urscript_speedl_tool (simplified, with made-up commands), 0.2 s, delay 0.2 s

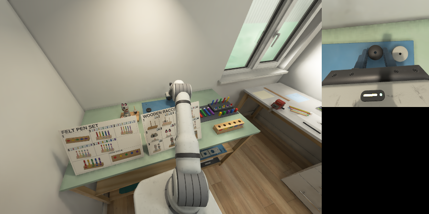R 89 707 904, -13 87 48, 96 0 27, 39. Base. Camera 755, 0 68 73, 100 0 0

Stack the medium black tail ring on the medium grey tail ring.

speedl(in_tool([0.001, -0.267, -0.093, 0.32, 0.02, -0.56]), a=5)
rq_move(186)
set_base([0.000, 0.000, 0.00])
